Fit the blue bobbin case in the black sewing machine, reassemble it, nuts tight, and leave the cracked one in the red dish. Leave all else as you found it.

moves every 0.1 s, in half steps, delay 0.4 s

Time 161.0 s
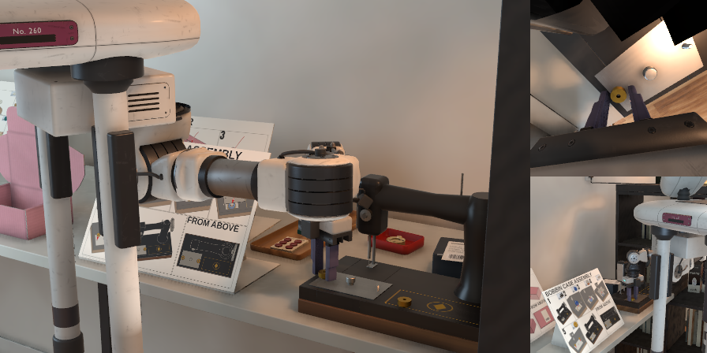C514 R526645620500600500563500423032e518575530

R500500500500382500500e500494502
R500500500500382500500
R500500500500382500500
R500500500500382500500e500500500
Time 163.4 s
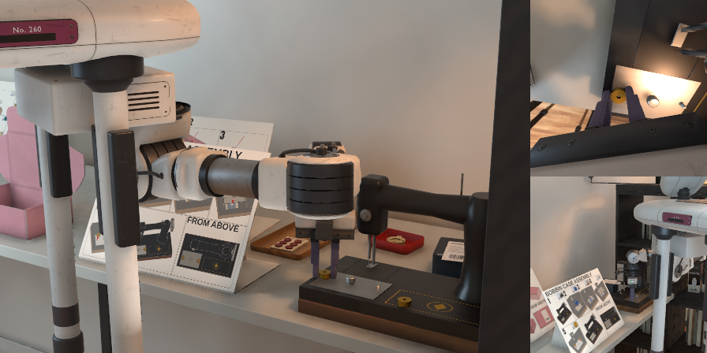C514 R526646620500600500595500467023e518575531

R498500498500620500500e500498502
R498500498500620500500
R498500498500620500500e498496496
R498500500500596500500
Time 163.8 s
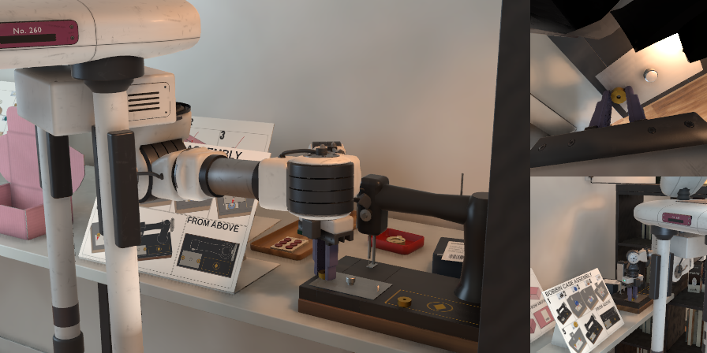C514 R526646620500600500549500413023e518575531

R498500500500552500500
hold
hold
hold
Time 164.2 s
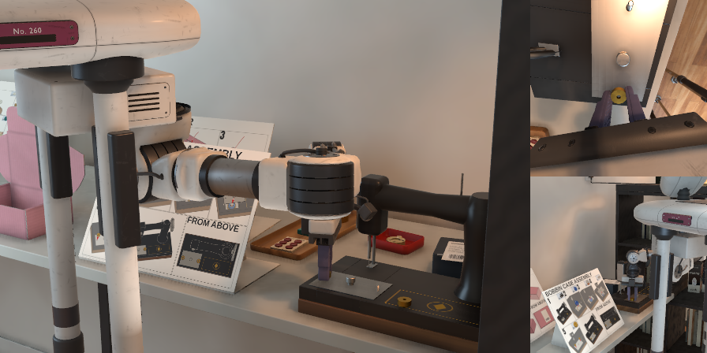C514 R526646620500600500469500405023e518575531

R498500500500500500510
R498500500500500500509
hold
hold
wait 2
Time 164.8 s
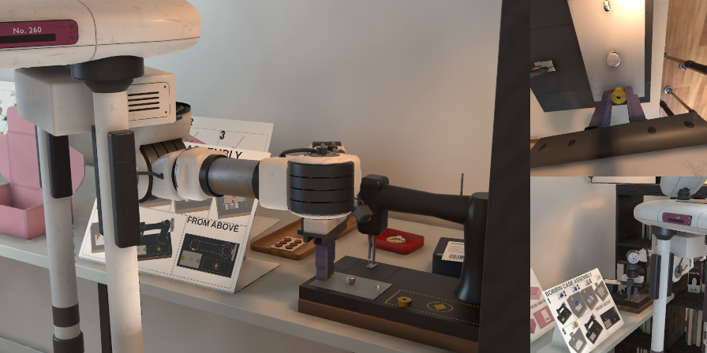C514 R526646620500600499457499410023e518575531

R500500500500474500500
R500500500500430500500
R500500500500396500500e498498496
R500500500500384500500
R500500500500382500500e500496502
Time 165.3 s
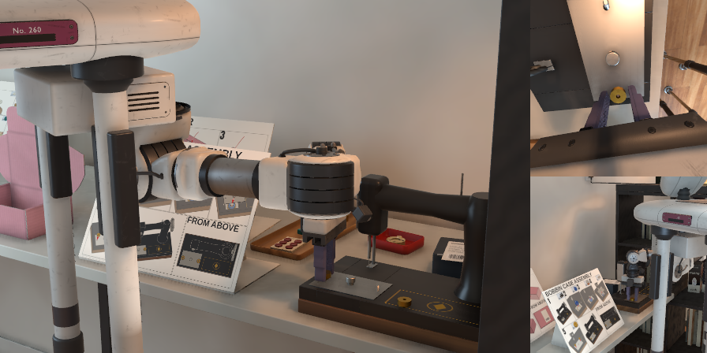C514 R526646620500600499457499410032e518575531

R500500500500382500500
R500500500500382500500
R500500500500382500500e500500502
R500500500500382500500
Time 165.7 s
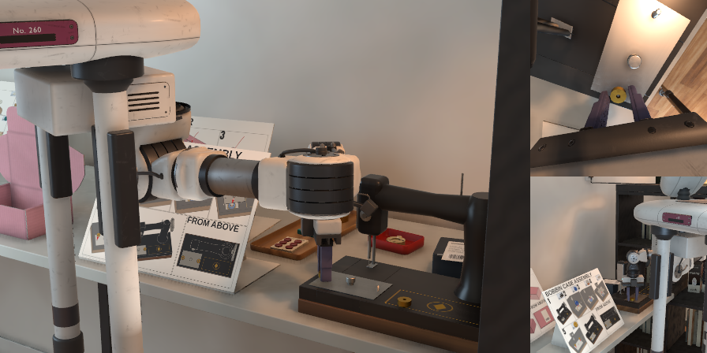C514 R526646620500600500517500401032e518575531

R500500500498382500500e502494502
R500500500498382500500
R500500500500380500500e500494502
R500500500500380500500
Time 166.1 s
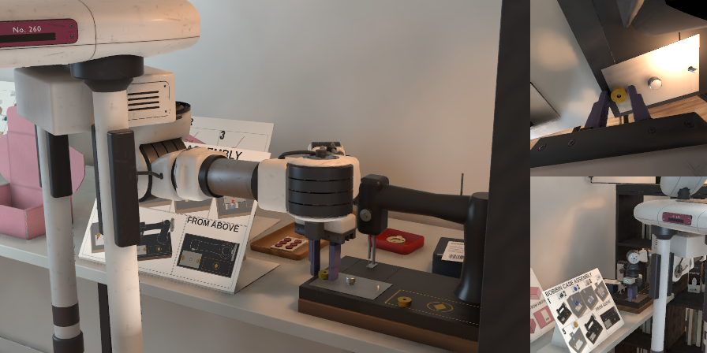C514 R526646620500600500589500455032e518575530

R500500498500382500500
R500500500500382500500e500500500
R500500500500382500500
R500500500500406500468
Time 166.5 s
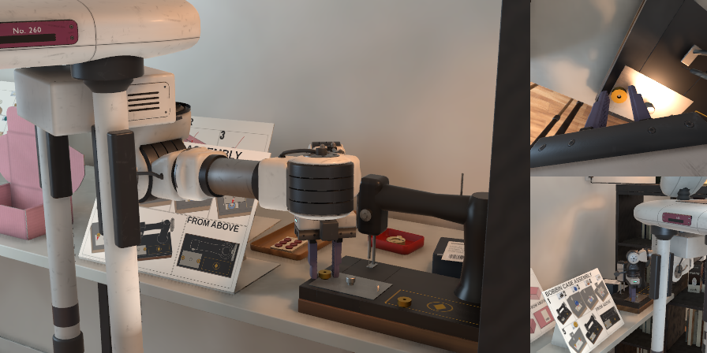C514 R526646620500600500597500526032e518575531

R500500500500450500500
hold
hold
hold
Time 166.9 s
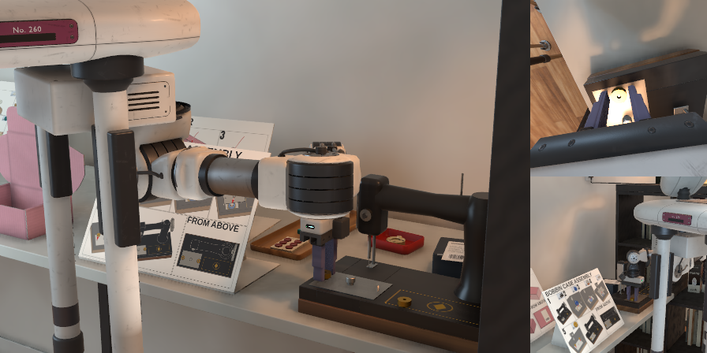C514 R526646620500600500546500589032e518574530

hold
hold
hold
R500500498500526500500
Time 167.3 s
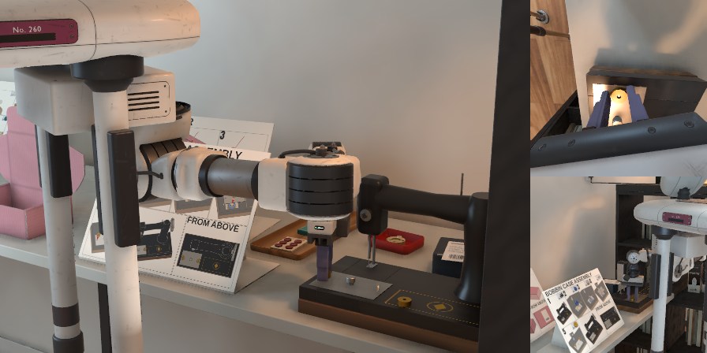C514 R526646620500600500526500597024e518575530

R500500498500570500500e498494498
R500500498500604500500
R500500498500616500500
R500500498500618500500e500502502
R500500498500620500500
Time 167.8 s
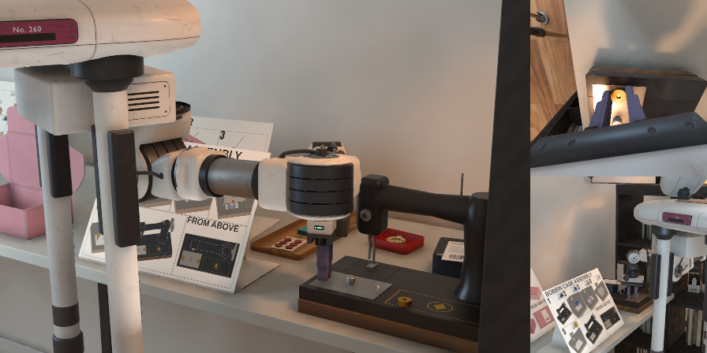C514 R526646620500600500531500595024e518575530

R500500498500620500500e500496502
R500500498500620500500
R498500498500620500500e498494498
R498500498500620500500
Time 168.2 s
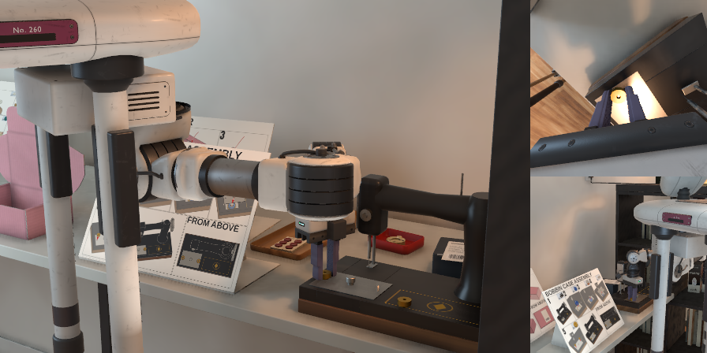C514 R526646620500600500592500539024e518575531

R498500498500620500500
R498500498500620500500e500502500
R498500498500620500500
R498500498500620500500e500494502
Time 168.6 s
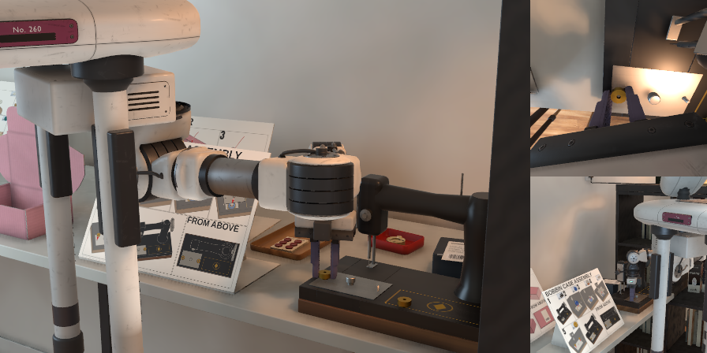C514 R526646620500600500595500467024e518575531

R498500498500620500500
R498500498500620500500
R498500500500594500500
R498500500500550500500
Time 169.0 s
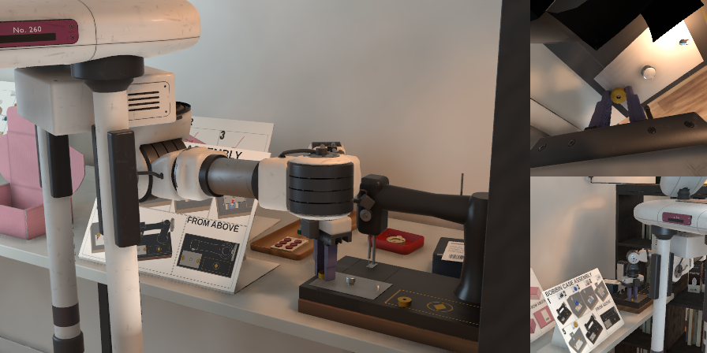C514 R526646620500600500530500405024e518575531

R498500500500516500500
hold
hold
R498500500500500500510
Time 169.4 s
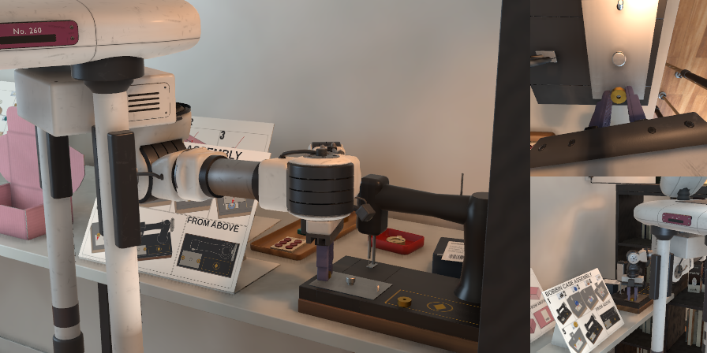C514 R526646620500600500464500407024e518575531

R498500500500500500508
hold
hold
R500500500500492500500e500494500
R500500500500454500500e500492502
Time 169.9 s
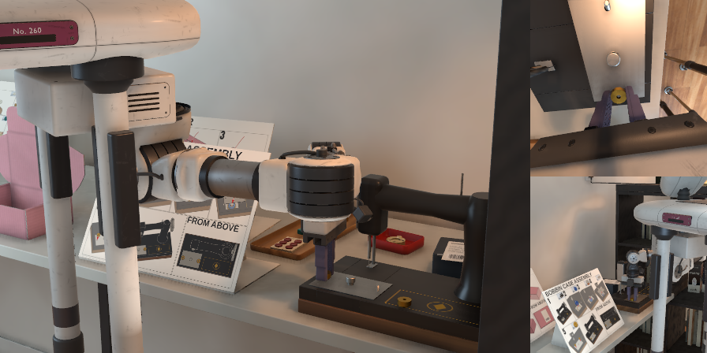C514 R526646620500600500457500409024e518575531

R500500500500412500500
R500500500500388500500
R500500500500382500500e498498498
R500500500500382500500
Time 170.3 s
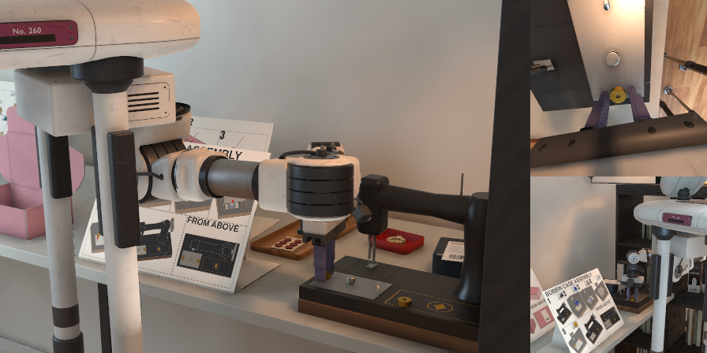C514 R526646620500600500459500409032e518575531

R500500500498382500500
R502500500498382500500e502498502
R502500500500380500500
R500500500500382500500e500498502
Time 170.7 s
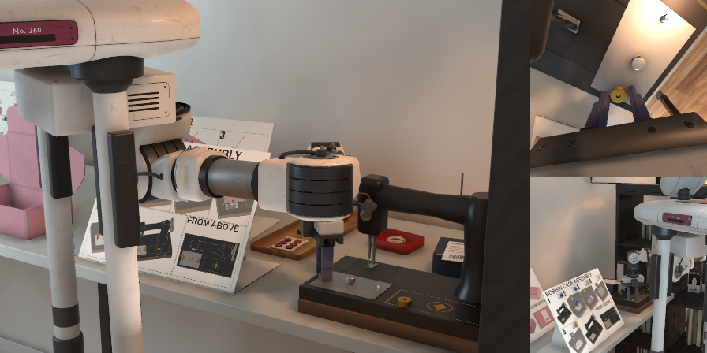C514 R526646620500600500527500404032e518575530

R498500500500382500500
R500500500498382500500e502494502
R500500498498382500500
R500500500500382500500
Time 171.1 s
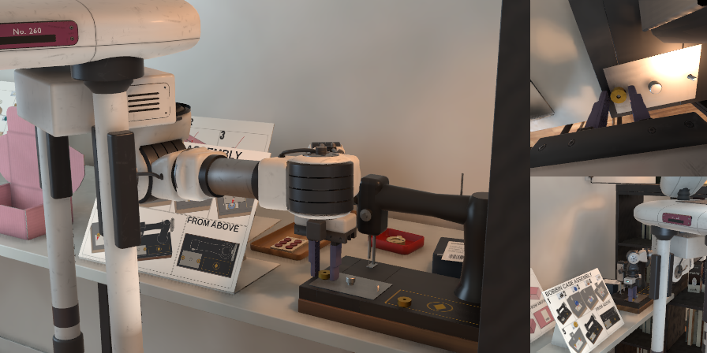C514 R526646620500600500589500455032e518575530

R500500500500380500500e500496502
R500500500500380500500
R500500500500390500468
R500500500500428500500
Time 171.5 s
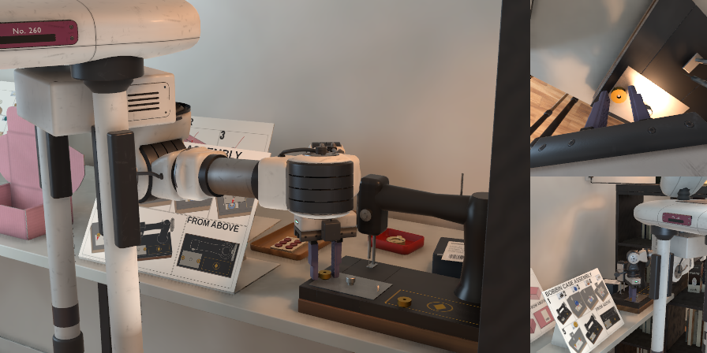C514 R526646620500600500594500535032e518574531

hold
hold
R498500500500500500500
hold
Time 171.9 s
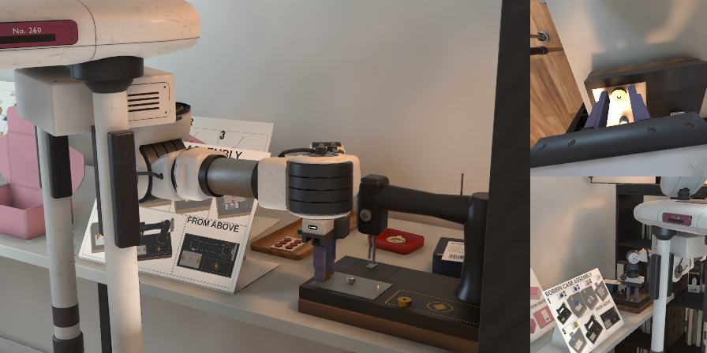C514 R526646620500600500538500592032e518575530

R498500500500508500500
R498500500500546500500e500494500
R498500498500588500500
R498500498500614500500e500498502
R498500500500620500500
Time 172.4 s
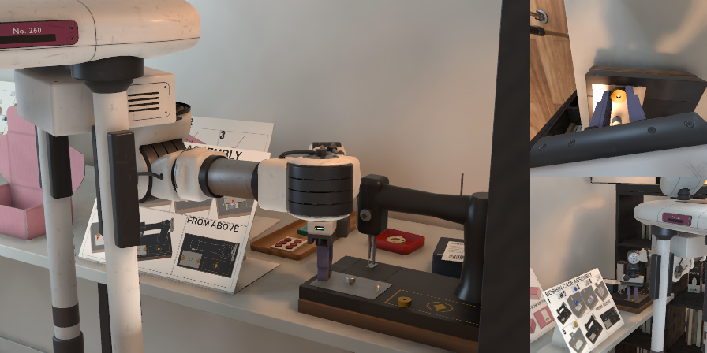C514 R526646620500600500526500597024e518575530

R498500500500620500500e500498498
R498500500500620500500
R498500498500620500500e500496502
R498500498502620500500
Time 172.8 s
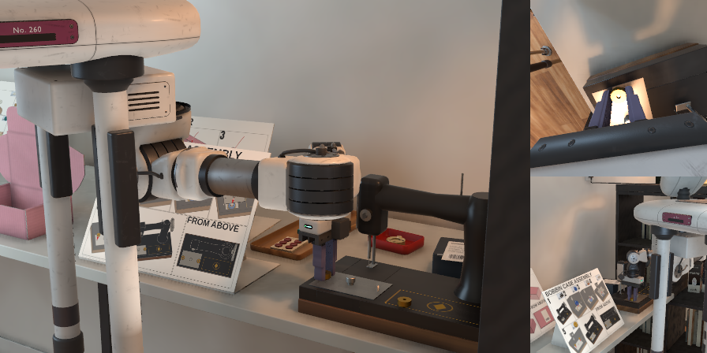C514 R526646620500600500569500572024e518575530

R498500498502620500500e496496498
R498500500500620500500
R498500500500620500500
R498500500500620500500e502500502
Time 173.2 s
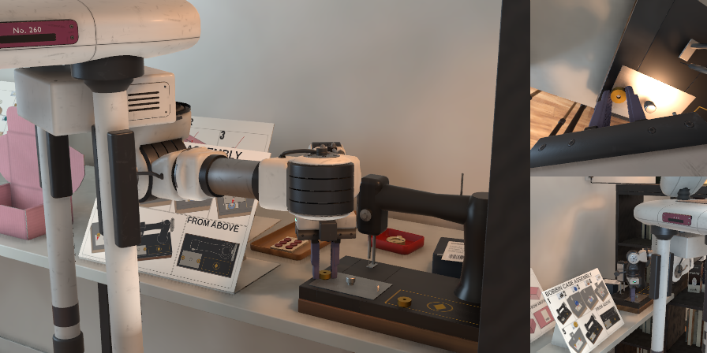C514 R526646620500600500600500498024e518575531

R498500498500620500500
R498500498500622502500e500498500
R500500500502622500500
R502500500500614500500
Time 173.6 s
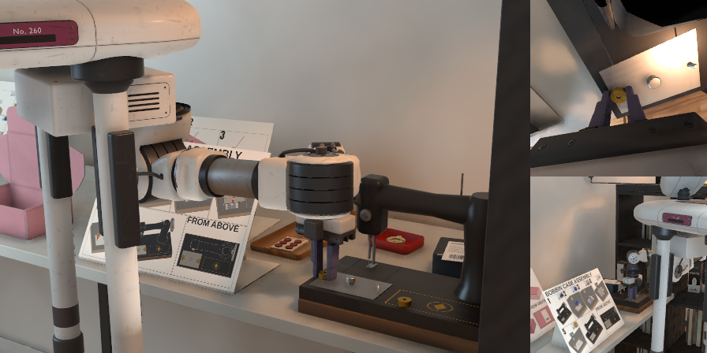C514 R526646620501600500558500419024e518575531

R502500498500576500500
hold
hold
hold
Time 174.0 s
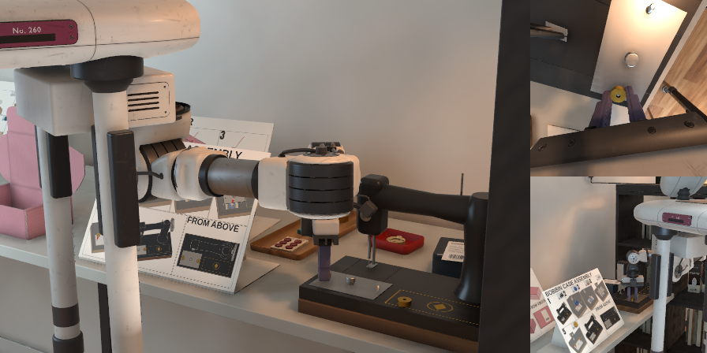C514 R526646620500600500490500401024e518575531

R500500498500500500510
hold
hold
hold
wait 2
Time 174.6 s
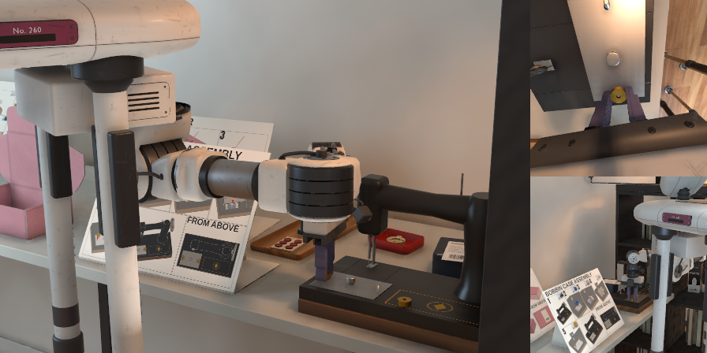C514 R526646620500600500457500410023e518576531

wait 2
R500492502500478500500e500490500
R500478502500438500500e498484498
R502470494500412500500e492480495
R507470482500408500500
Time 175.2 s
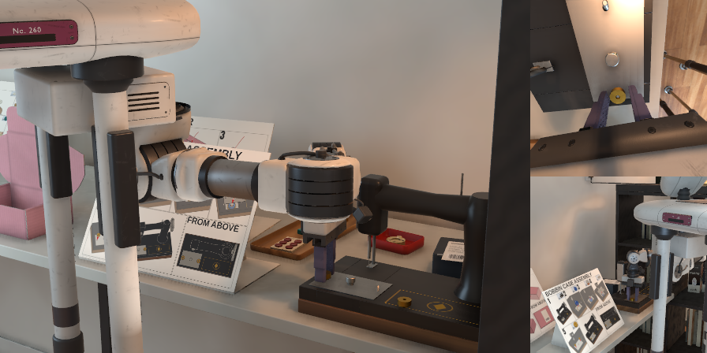C514 R526646619500600500457500410033e518576530

R518476465500422500500
R534488442500440500500
R544498433498442500500
R548502441498422500500e462502466
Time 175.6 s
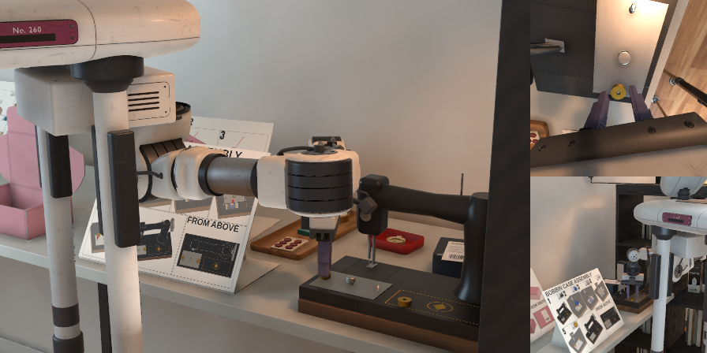C514 R526642619500600500491500400033e517573530

R547500455500402500500e475504480
R546500463500394500500e481508483
R544500467500394500500e487510487
R542502467498394498500e489508489
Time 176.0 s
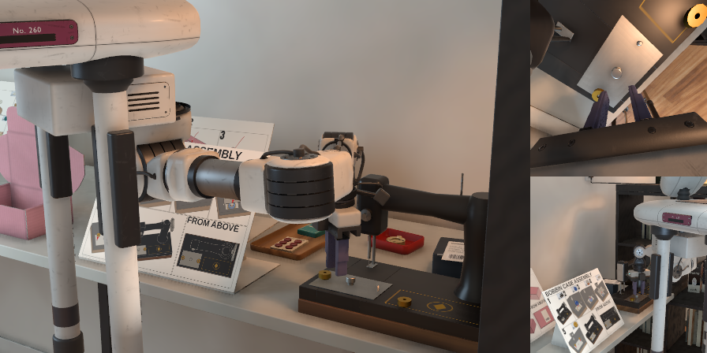C514 R532639609500600500538500408033e509574522

R542500469498394498500e492508494
R544500469498394500500e496510496
R544500469500394500503e496506498
R544500467500394500500e496504498
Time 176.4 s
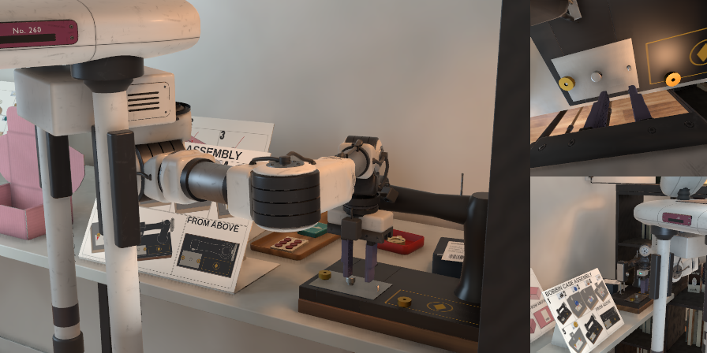C514 R541639601500600501589501454033e505575518

R542500467500394498500e496504498
R542500469500396498500e498508498
R534500476500418500500
R517502487498458500500
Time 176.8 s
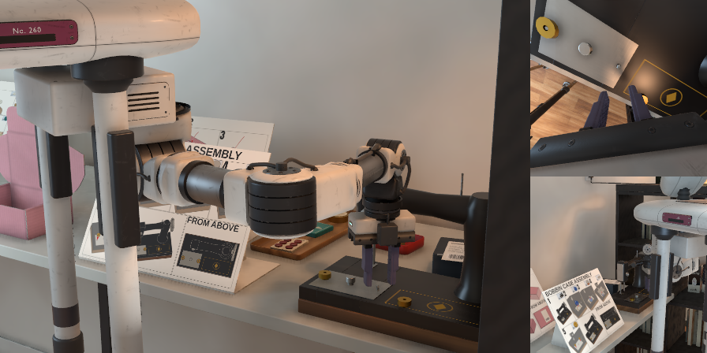C514 R551640594500600500594500535033e504577517

hold
R500500500500498498500
hold
hold
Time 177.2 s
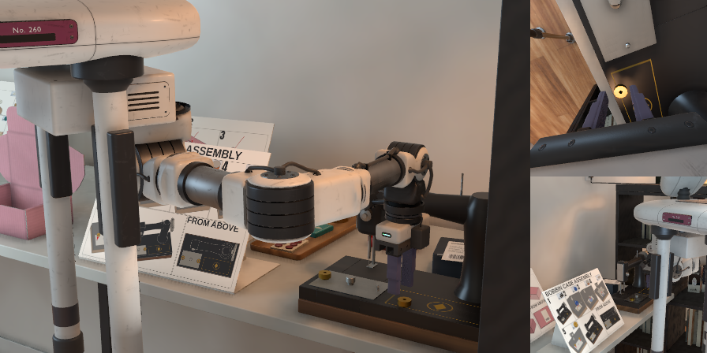C514 R558640589499600501558500581036e503578517

hold
hold
hold
hold
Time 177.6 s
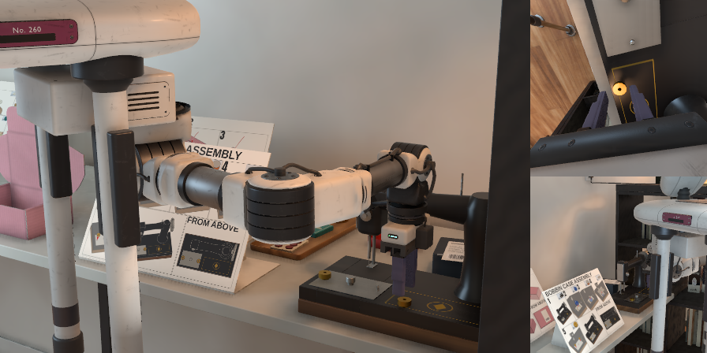C514 R559640588500600500553500585036e503578517

R500502500
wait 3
R500512500
R502526500
R502534500
R504530500
R502520500
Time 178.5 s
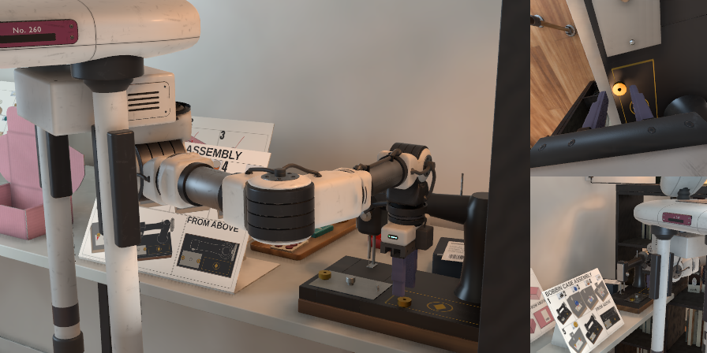C514 R559640588500600500553500585036e503579517

hold
hold
hold
R500500500500500500464
